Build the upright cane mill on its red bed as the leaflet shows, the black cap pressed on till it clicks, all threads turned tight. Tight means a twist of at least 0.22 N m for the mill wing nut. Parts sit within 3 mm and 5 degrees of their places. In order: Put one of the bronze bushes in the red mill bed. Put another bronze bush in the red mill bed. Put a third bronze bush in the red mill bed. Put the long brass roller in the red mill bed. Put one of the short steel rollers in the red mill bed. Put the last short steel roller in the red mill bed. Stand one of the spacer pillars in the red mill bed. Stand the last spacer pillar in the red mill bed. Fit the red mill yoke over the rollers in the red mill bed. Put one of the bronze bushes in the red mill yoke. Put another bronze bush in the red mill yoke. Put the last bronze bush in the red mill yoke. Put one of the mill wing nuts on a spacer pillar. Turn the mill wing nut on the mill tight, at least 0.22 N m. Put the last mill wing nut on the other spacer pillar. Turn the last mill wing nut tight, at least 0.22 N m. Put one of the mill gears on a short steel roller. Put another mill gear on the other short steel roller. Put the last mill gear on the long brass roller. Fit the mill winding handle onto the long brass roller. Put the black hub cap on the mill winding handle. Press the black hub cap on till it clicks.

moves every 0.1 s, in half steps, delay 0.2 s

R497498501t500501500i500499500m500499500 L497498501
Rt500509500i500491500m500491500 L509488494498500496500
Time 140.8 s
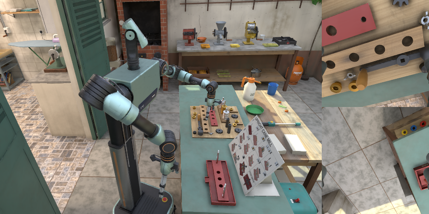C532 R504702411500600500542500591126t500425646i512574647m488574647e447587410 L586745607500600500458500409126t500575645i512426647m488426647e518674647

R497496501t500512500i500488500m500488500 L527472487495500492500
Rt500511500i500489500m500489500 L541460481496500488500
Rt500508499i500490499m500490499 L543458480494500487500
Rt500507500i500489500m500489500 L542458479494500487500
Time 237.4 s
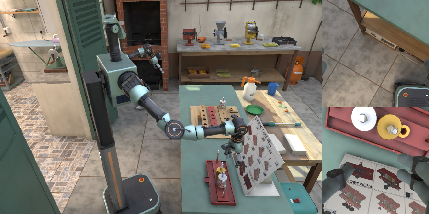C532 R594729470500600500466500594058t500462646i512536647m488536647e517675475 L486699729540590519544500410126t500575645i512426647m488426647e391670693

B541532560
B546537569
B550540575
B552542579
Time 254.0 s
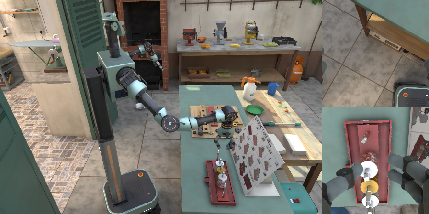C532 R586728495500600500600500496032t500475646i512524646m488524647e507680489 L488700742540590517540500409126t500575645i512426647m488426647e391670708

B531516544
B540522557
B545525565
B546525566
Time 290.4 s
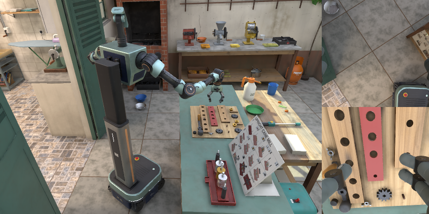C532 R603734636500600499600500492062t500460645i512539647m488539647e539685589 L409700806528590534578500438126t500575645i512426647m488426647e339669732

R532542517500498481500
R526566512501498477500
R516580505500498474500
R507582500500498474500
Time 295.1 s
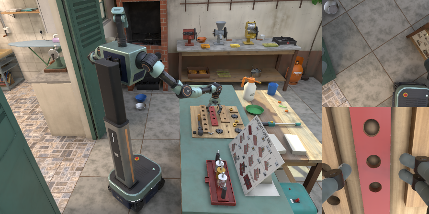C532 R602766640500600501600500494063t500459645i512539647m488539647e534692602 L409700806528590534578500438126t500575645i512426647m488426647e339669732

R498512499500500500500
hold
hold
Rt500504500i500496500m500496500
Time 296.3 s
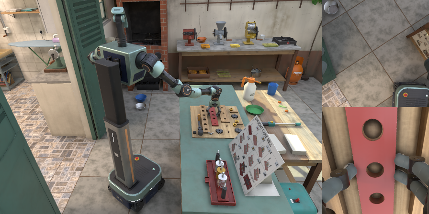C532 R603771640500600500600500493046t500468645i512531646m488531646e534692604 L409700806528590534578500438126t500575645i512426647m488426647e339670732

hold
hold
hold
hold
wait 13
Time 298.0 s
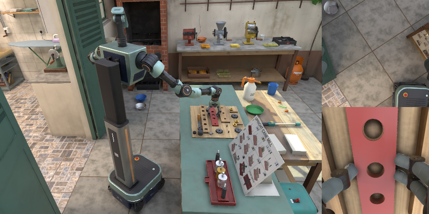C532 R603771640500600500600500493045t500469645i512531646m488531646e534692604 L409700806528590534578500438126t500575645i512426647m488426647e339669732

hold
hold
hold
hold
hold
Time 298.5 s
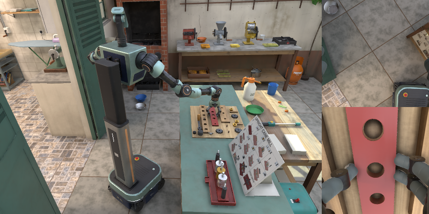C532 R603771640500600500600500493045t500469645i512531646m488531646e534692604 L409700806528590534578500438126t500575645i512426647m488426647e339669732

hold
hold
hold
hold
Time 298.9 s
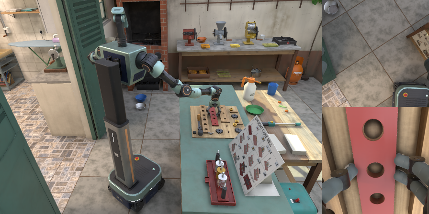C532 R603771640500600500600500493045t500469645i512531646m488531646e534692604 L409700806528590534578500438126t500575645i512426647m488426647e339669732

hold
hold
hold
hold
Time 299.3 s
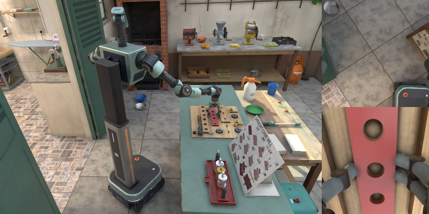C532 R603771640500600500600500493045t500469645i512531646m488531646e534692604 L409700806528590534578500438126t500575645i512426647m488426647e339669732

hold
hold
hold
hold
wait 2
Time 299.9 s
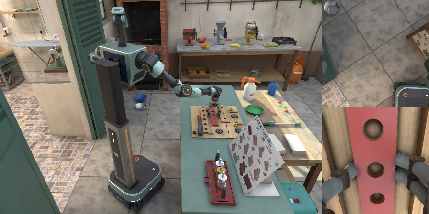C532 R603771640500600500600500493045t500469645i512531646m488531646e534692604 L409700806528590534578500438126t500575645i512426647m488426647e339669732

hold
hold
hold
hold
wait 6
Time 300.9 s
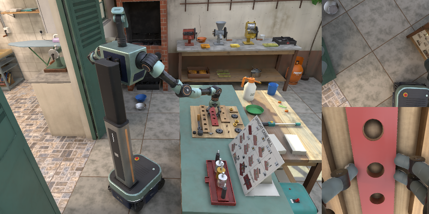C532 R603771640500600500600500493045t500469645i512531646m488531646e534692604 L409700806528590534578500438126t500575645i512426647m488426647e339669732

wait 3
R499474497500496500500
R499446497500490500500
R502412497500482500500
R498382496502474501500
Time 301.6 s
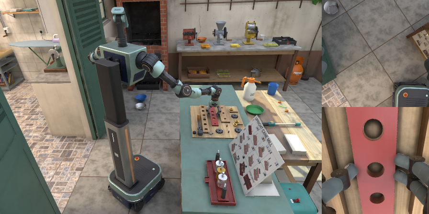C532 R602768640500600499600500496045t500469645i512531646m488531646e534693602 L410700807527590534578500438126t500575645i512426647m488426647e339670732

R493374489500468500500
R491380485501466498500
R488388478500466500500
R486392470502468501500
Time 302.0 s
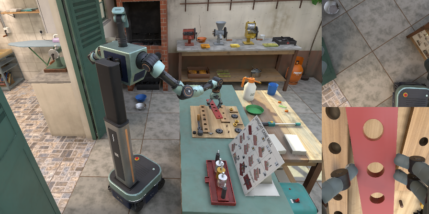C532 R602749639500600499599500514045t500469645i512531646m488531646e536690595 L410700806527590534578500438126t500575645i512426647m488426647e339669732

R481406455502468501500
R473422441500470500500
R471448441500476500500
R473466450500482500500
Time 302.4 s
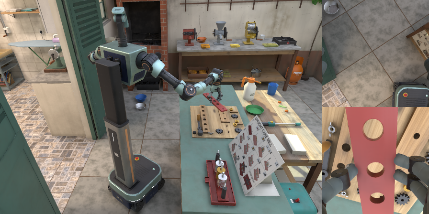C532 R598729630500600500592500539045t500469645i512531646m488531646e539680576 L410700806528590534578500438126t500575645i512426647m488426647e339669732

R483484470499490502500
hold
hold
hold
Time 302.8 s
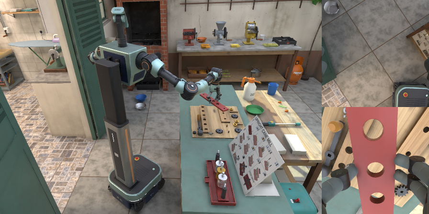C532 R595725623500600500588500548045t500469645i512531646m488531646e540672566 L409700806528590534578500438126t500575645i512426647m488426647e339669732

hold
hold
R492488495
R490488496
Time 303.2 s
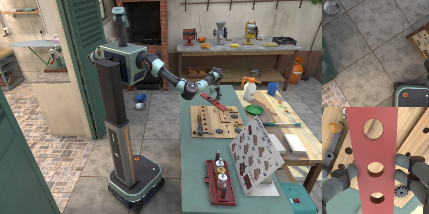C532 R596726624499600500588501547045t500469645i512531646m488531646e540672566 L410700806527590534578500438126t500575645i512426647m488426647e339669732

R492488497
hold
hold
hold
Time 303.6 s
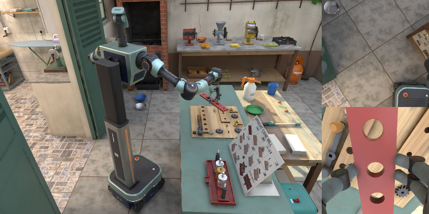C532 R595726623499600500588501547045t500469645i512531646m488531646e540671565 L410700806527590534578500438126t500575645i512426647m488426647e339669732

B500500499
B496496493
B489488480
Rt500534487 B481479464
B474472450
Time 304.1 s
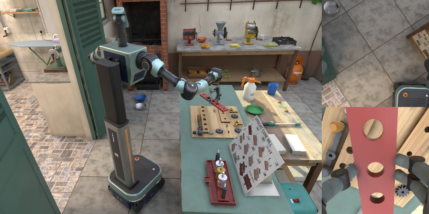C532 R595725621499600499589501546045t500469645i512531646m488531646e539671560 L412700806528590533577499437126t500575645i512426647m488426647e342669731

B467466440
B462462431
B459459426
B457458422
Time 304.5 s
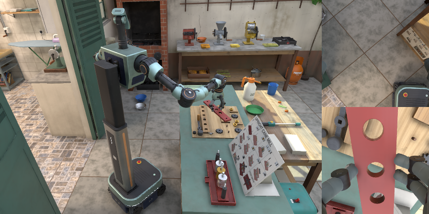C532 R594726577499600499595501532045t500469645i512531646m488531646e529671523 L441700788533590529567500426126t500575645i512426647m488426647e362669724

B458459425
B461462429
B466466437
B471470445
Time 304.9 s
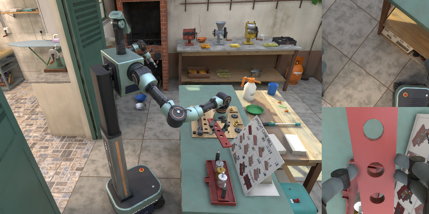C532 R581726515499600500599501511045t500469645i512531646m488531646e506671478 L478700754538590521549500413126t500575645i512426647m488426647e387669710

B478477457
B486485472
B494493487
hold
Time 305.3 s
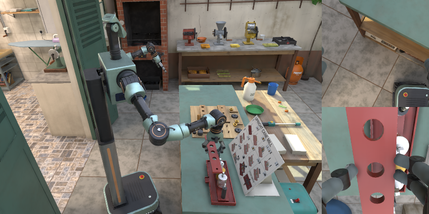C532 R565726476499600501600501496045t500469645i512531646m488531646e488672454 L498699728541590516536500407126t500575645i512426647m488426647e401670700

hold
hold
hold
hold
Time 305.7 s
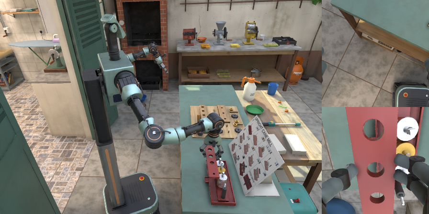C532 R564725475499600500600501495045t500469645i512531646m488531646e487672454 L500700727541590515535500406126t500575645i512426647m488426647e401670699

hold
hold
hold
hold
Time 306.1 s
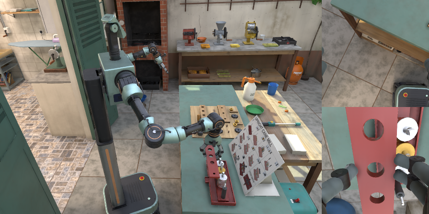C532 R564725474499600500600501495045t500469645i512531646m488531646e487671453 L499699727541590515535500406126t500575645i512426647m488426647e401669700

hold
R515488495
R537490486499502497500
R561498482
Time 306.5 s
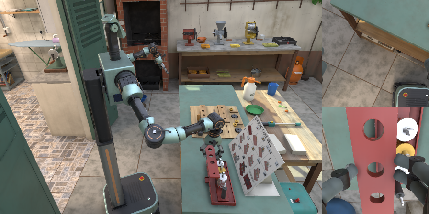C532 R564725475499600500600501495045t500469645i512531646m488531646e488673455 L500700727541590515535500406126t500575645i512426647m488426647e401669699

R570508483498502499500
R553526491
R528538496
R506536499
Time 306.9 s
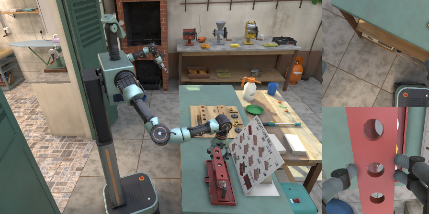C532 R575727471500600500600500494045t500469645i512531646m488531646e496678465 L499700727541590515535500406126t500575645i512426647m488426647e401670699

R496522500t500533488
R493506500
hold
hold
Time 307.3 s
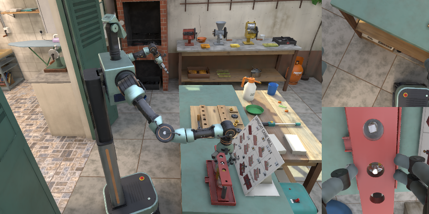C532 R580736470500600500600500494045t500468645i512531646m488531646e500682471 L500700727541590515535500406126t500575645i512426647m488426647e400669700

hold
hold
hold
hold
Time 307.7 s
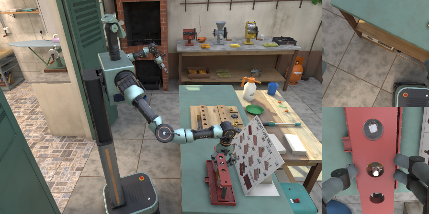C532 R580737470500600499600500494045t500468645i512531646m488531646e499682471 L500700727541590515535500406126t500575645i512426647m488426647e401669699

R497488501
hold
hold
R496488502t500532488i500473492m500473492
